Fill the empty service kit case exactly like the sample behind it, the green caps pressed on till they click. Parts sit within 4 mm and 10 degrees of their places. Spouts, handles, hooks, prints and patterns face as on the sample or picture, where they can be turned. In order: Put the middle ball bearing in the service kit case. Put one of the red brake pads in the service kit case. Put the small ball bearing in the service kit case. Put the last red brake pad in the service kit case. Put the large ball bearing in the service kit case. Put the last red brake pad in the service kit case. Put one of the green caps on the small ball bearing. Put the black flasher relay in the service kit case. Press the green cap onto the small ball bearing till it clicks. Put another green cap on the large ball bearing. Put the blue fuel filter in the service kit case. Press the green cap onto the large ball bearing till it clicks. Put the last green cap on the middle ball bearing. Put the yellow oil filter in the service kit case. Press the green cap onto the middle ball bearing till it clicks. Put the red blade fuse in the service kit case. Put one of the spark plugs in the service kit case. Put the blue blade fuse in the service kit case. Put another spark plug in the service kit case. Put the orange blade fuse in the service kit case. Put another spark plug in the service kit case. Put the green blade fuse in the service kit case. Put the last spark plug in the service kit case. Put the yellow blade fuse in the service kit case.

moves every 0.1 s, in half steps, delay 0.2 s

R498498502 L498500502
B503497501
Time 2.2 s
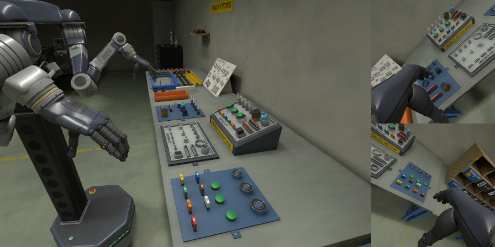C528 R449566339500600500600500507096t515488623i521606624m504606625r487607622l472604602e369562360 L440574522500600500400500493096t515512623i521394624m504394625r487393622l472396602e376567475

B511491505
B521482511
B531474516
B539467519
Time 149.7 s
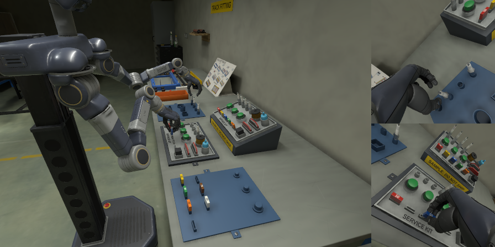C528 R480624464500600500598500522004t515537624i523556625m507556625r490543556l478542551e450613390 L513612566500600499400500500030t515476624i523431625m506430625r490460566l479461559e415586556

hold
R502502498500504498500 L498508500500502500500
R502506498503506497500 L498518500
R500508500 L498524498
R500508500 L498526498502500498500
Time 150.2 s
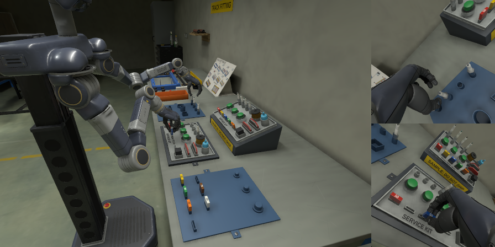C528 R481624464500600500598500520004t515537624i523556625m507556625r490543556l478542551e450613390 L513613566500600499400500501030t515476624i523431625m506430625r490460566l479461559e415586556

R500508498 L498528498
R499510496 L498528498
R498510498 L498528498
R498510498 L498526498
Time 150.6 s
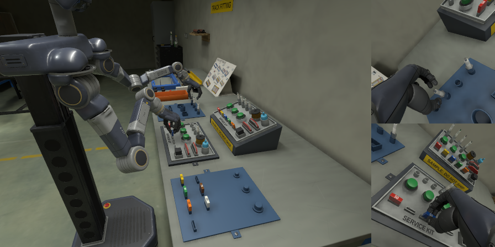C528 R481626464501600501598499519004t515537624i523556625m507556625r490543556l478542551e449614390 L513619566500600500400500501030t515476624i523431625m506430625r490460566l479461559e414589554

R498508498 L498522498
R498506498 L498516498
L498514498
R498508498 L498510498
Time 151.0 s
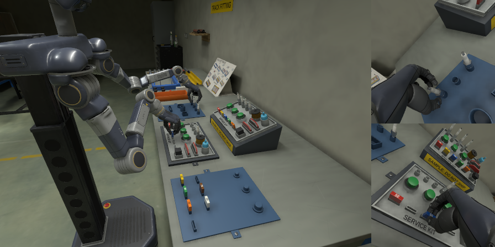C528 R481628464501600502598498519004t515537624i523555625m507556625r490543556l478542551e447614389 L513626566500600500400500501030t515476624i523431625m506430625r490460566l479461559e413592552

L500506498
Rt501516495i500493498
hold
hold
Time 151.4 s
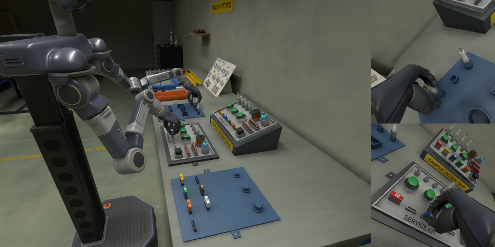C528 R481628464502600502598498519004t515536624i523555625m507555625r490543556l478542551e447614389 L513628566500600500400500501030t515476624i523431625m506430625r490460566l479461559e413592552

R498510498t501508498i499497499m499496499 L498498498t500496500i500504500m500504500
Rt500500499i499500500m500501500 L498500498e499494506
Rt500499500i499502500m500502500 Lt500496500i500504500m500504500
Rt500498500i500503500m500503500 Lt500496500i500505500m500504500
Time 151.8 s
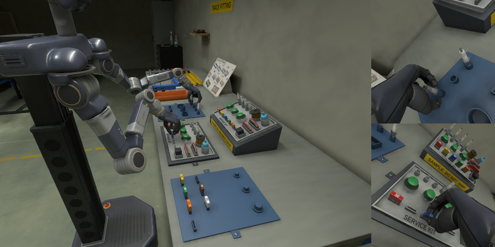C528 R481628464502600502598498519004t515536624i524555625m507555625r490543556l478542551e447614389 L513628566500600500400500501029t515475624i523432625m506431625r490460566l479461559e413592552

R498502498t500497500i500504500m500504500 Lm500504500
R498498498t500494500i500507500m500507500r500499502l500499501 Lt500497500i500505500m500504500
R498486498t500496500i500506500r500498504l501498505 Lt500497500i500505500m500504500
R499476496r500499503l500499504 Lt500496500i500505500m500504500
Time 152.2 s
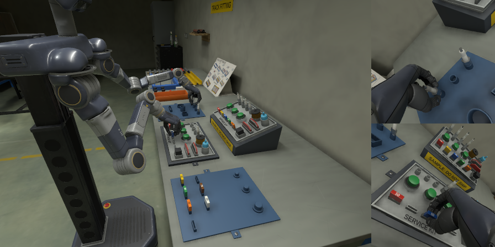C528 R481630464501600501598499519012t515532624i524559625m507559625r490543556l478542551e446615389 L513628566500600500400500501017t515470624i523438625m506437625r490460566l479461559e413592552

R501470484i500502500r500499506l501498504 Lt500501500i500499500m500504500
R503468468l501499504e511494488 Lm500504501
R507474448r500499505l501499504 Li500499499m500504500
R510482435r500500502 Lm500505500
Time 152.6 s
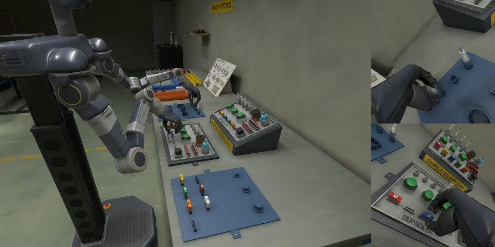C528 R481625463501600501598498519020t515529624i524564625m507564625r490541561l478540555e448614389 L513628566500600500400500501014t515469625i524440626m506442625r490460566l479461559e413592552

R510488426r500500502 Lt500496499i500503499m500502499
R511490424 Lt501491498i499504499m500503498r500500498l500500498
R512494425 Lt501491498i499504499r500500497
R512496427498500502500e443510479 L498496498t501491498i499504499m499504498r500500497l501500497
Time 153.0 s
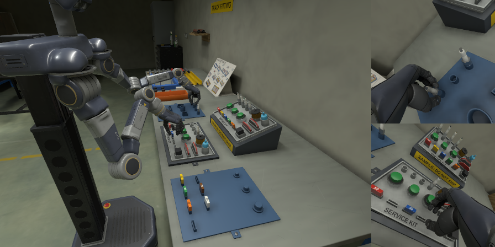C528 R484621450501600502598499519020t515529624i523564625m507564625r490540565l479539559e442616382 L513628566500600500400500501013t515470624i524440625m506445626r490460566l479461559e413592552

R511496424e444510486 L498482498t501490498i499505499r500500497
R511496424e437510498 L498468498t501489497i499506498m499505497r500500497l501499497
R511498424e436510511 L498458500i499507498r500500497
R512498425e445508519 L499452496t500489497i499508498m500505498r500500497l500500498
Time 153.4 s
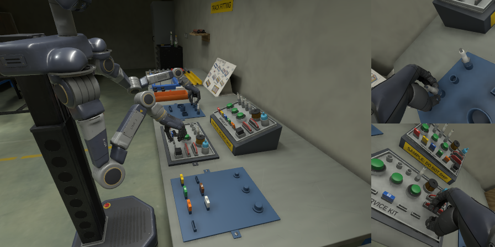C528 R487620432500600501598499519020t515529624i523564625m507564625r490540566l479539559e424620378 L513626566500600500400500501010t515468624i523440625m506445625r490460562l479461556e413591553

R513500423498498500500e456506521 L498442481r500499497l500500498
R511500423e469504518 L498432463
R511500423e482502506 L498436434
R511500423e492498490 L497450409t501488496i499508497r499499498l500499499
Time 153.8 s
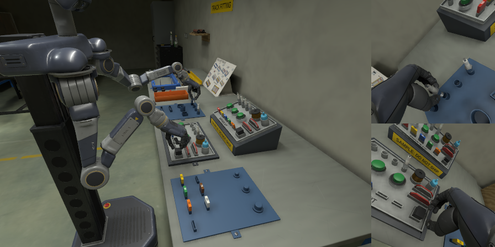C528 R490619416501600501598499520020t515529624i523564625m507564625r490540566l479539559e414621383 L513615564500600500400500501010t515468624i524441626m506446625r491459558l479460553e414587555

R511500423e497494475 L497468395t501486496i499509497m500506498
R511500423e501494469 L496484389t501484495m500506497l500499499
R511502424500500502500e504496480 L496494389t502483495i498509497m500507497r500499499l500499499
R512502427e508498490 L496496389r500498499
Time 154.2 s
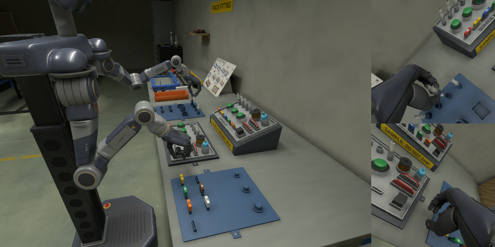C528 R492619402500600500598499520020t515529624i523564625m507564625r490540566l479539559e412621380 L513606547500600501400500501009t514468624i524441625m506446625r490458557l479459552e416587555

R512500427e509496486 L498498389
R510500426e506494471 L497500391
R511502424e507492467 L495502390i498510496
R512502425498498500500e510492474 L496502389t502486495m499506497
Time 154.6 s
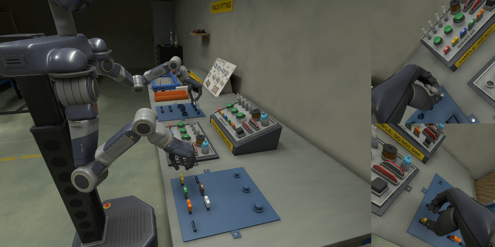C528 R495620386499600500598500520020t515529624i523564625m507564625r490540566l479539559e414620377 L512605523500600500400500501009t515467624i524441626m506446625r490457556l478458551e422589551

R512502427e510490472 L495506390t501489497i498508497m500504498
R512504429e507490467 L495512392
R508506434e503490466 L497522395
R507506442 L496530399
